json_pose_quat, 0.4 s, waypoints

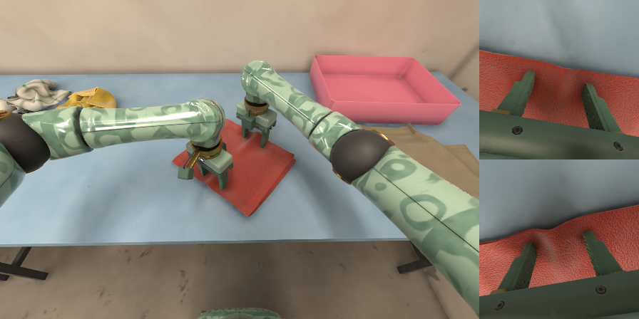R 627 -49 19, 1 0 -100, -63 -78 0, 62. L 476 72 19, 0 0 -100, 63 77 0, 61. Base. Head 0 52. Camera 174 0 485, 62 0 -79, 0 -100 0
{"right": {"position": [0.627, -0.049, 0.019], "rotation": [0.001, 0.942, -0.335, 0.006], "gripper": 0.062}, "left": {"position": [0.476, 0.072, 0.019], "rotation": [0.001, -0.337, -0.942, 0.000], "gripper": 0.061}, "base": [0.000, 0.000, 0.000], "head": [-0.002, 0.906]}

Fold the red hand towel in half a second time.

{"right": {"position": [0.627, -0.049, 0.013], "rotation": [0.001, 0.942, -0.335, 0.005], "gripper": 0.057}, "left": {"position": [0.476, 0.072, 0.015], "gripper": 0.056}, "head": [-0.002, 0.904]}
